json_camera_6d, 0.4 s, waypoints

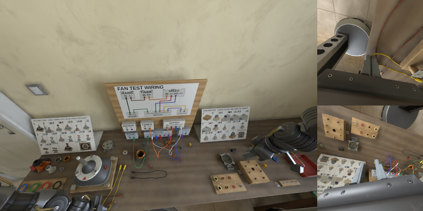R 427 232 508, -12 63 77, -84 36 -42, 28. L -309 596 598, 28 70 66, -8 -67 74, 2. Base. Camera 864, 0 -75 -67
{"right": {"position": [0.427, 0.232, 0.508], "rotation": [0.535, 0.694, -0.482, -0.837, 0.356, -0.416], "gripper": 0.028}, "left": {"position": [-0.309, 0.596, 0.598], "rotation": [-0.958, 0.256, 0.129, -0.078, -0.665, 0.742], "gripper": 0.002}, "base": [0.000, 0.000, 0.000]}

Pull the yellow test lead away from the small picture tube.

{"right": {"position": [0.427, 0.233, 0.508], "rotation": [0.535, 0.694, -0.482, -0.837, 0.356, -0.417], "gripper": 0.028}, "left": {"position": [-0.285, 0.575, 0.587], "rotation": [-0.977, 0.211, 0.038, -0.114, -0.664, 0.739], "gripper": 0.000}, "base": [0.000, 0.000, 0.000]}
